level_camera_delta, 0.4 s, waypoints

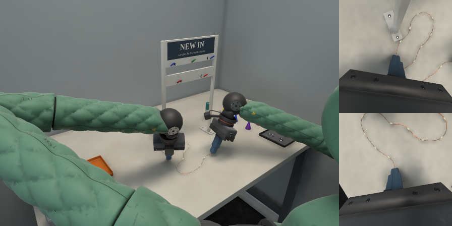R 178 543 779, -33 94 -13, -35 0 94, 0. L -5 543 739, -1 93 37, 100 0 3, 0. Camera 570, 0 43 90, 100 0 0

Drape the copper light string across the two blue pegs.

R534417512509500501500 L491417451500519505500
